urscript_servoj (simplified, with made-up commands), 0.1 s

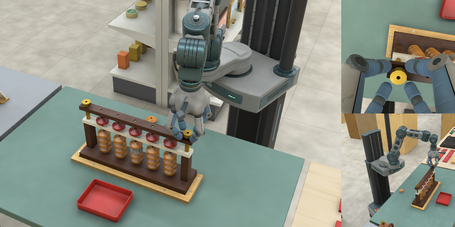R joints 3 -37 16 93 0 72 141, 547 210 227, 0 0 -100, -28 -96 0, 38, tips 0 -28 158, 29 0 158, 0 29 158, -28 0 157. Torso joints 590. Base. Camera 1262 828 1044, -56 -54 -62, -70 71 1
servoj([0.0484, -0.6432, 0.2744, 1.6167, -0.0036, 1.2514, 2.4547])
rq_move(195)
set_thumb([0.000, -0.028, 0.158])
set_index([0.029, 0.000, 0.158])
set_middle([0.000, 0.029, 0.158])
set_ring([-0.028, 0.000, 0.157])
set_torso([0.590])
set_base([0.000, 0.000, 0.0000])

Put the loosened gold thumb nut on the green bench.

servoj([0.0423, -0.6349, 0.2711, 1.6215, -0.0038, 1.2493, 2.8628])
set_base([0.000, 0.000, -0.0004])
